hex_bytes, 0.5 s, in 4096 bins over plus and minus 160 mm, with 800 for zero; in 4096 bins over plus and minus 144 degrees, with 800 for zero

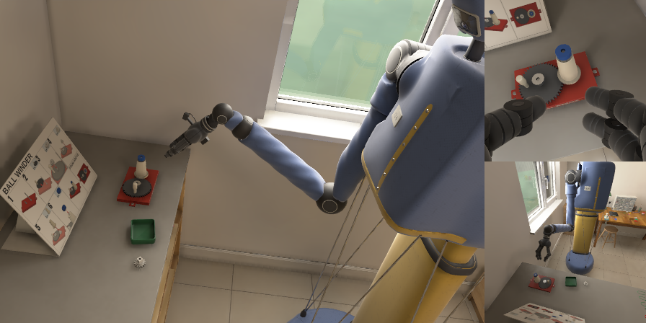R -119 1050 1380, -64 76 6, 31 19 93, 39, tips 0 -32 177, 15 30 178, -15 30 178. Base. Camera 1237, 9 61 79, 99 -14 0

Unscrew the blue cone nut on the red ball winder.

99879DA1979B733949BCD800800800800800800800800800800800800
